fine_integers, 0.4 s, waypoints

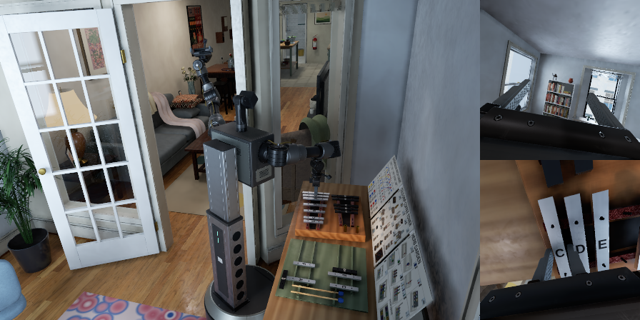R 560 -150 73, 0 1 -100, -81 -58 0, 28. L 175 492 1026, -63 -71 33, -75 66 -3, 110. Base. Camera -1086 -1409 1241, 57 71 -40, 76 -64 -6
56043,-14956,7339,-27913,14308,79,2802,17549,49173,102634,5019,-11705,7587,11000,0,0,0

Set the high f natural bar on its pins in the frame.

55118,-15513,10858,-27902,14308,76,2802,17540,49167,102646,5017,-11709,7585,11000,-3,-2,-4
